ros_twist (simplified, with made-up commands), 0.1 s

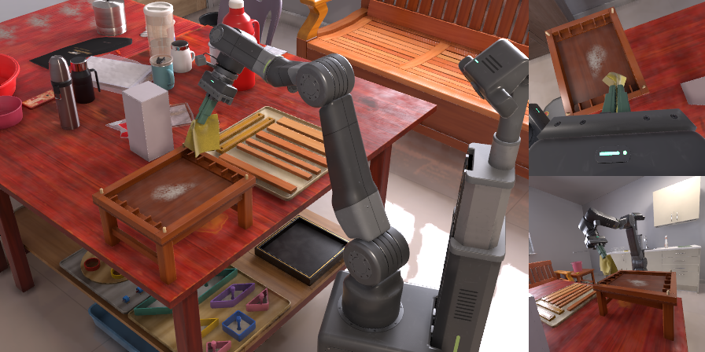R 589 -245 290, 37 45 -81, 77 -64 0, 3. Base. Camera -37 1224 1201, 24 -79 -57, -96 -28 -1

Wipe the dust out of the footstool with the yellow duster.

twist: {linear: {x: 0.140, y: 0.192, z: 0.008}, angular: {x: -0.01, y: -0.07, z: 0.43}}
gripper: {position: 0.000}
cmd_vel: {linear: {x: 0.000, y: 0.000}, angular: {z: 0.00}}
